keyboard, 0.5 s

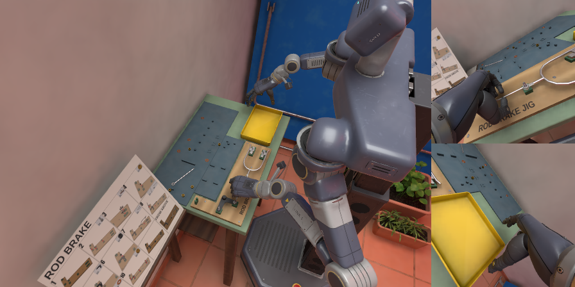R 210 939 1049, 0 100 0, -100 0 -3, 96, tips 15 -12 123, 24 106 124, 6 107 125, -10 40 66, -22 39 60. L 91 983 598, -12 96 24, 90 21 -38, 3, tips 18 -34 106, 18 -60 108, 7 -44 74, -10 -41 65, -22 -39 59. Base. Camera 1005, 0 76 65, 100 0 0

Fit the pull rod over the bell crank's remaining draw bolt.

L> r22
